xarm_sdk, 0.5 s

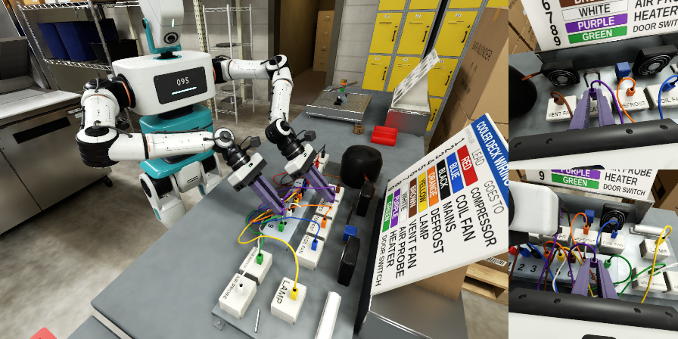R 627 -25 101, 68 20 -71, 28 -96 0, 15. L 706 126 100, 67 20 -71, 29 -96 0, 15. Base. Camera 971 -449 599, -60 58 -55, 71 71 -3
right.set_servo_cartesian([627.0, -25.3, 100.9, -179.8, -45.2, 16.2])
right.set_gripper_position(98)
left.set_servo_cartesian([705.9, 125.9, 99.6, 179.9, -44.4, 16.8])
left.set_gripper_position(98)
base.move(0.0, 0.0, 0.0)

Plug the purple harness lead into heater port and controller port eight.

right.set_servo_cartesian([627.2, -25.9, 93.0, -179.9, -45.2, 16.2])
right.set_gripper_position(0)
left.set_servo_cartesian([706.0, 126.4, 100.0, 180.0, -44.4, 16.8])
left.set_gripper_position(0)
